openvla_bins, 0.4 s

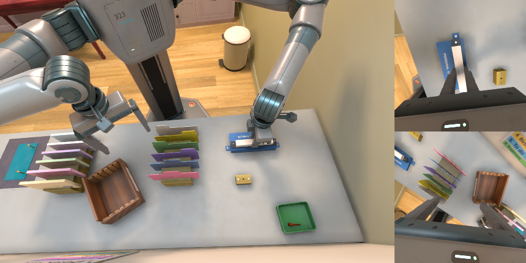R -218 21 595, 10 46 88, -85 50 -16, 128. L 231 41 783, 10 46 88, 4 88 -46, 24. Base. Camera 789, -10 -46 -88

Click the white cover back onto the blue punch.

128 129 128 128 128 128 255 127 124 118 128 128 128 27 128 128 128
